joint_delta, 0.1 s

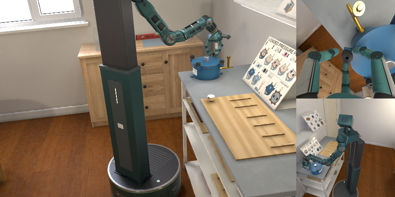R joints 36 27 85 10 -73 166, 506 -285 118, 1 0 -100, -93 36 -1, 44, tips 0 -30 152, 27 15 152, -26 15 152. Torso joints 796. Base. Camera -1265 -1184 782, 68 58 -45, 62 -78 -8

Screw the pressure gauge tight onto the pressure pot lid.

R498504517486478520505t500496500i503502500m497502500 B500500500
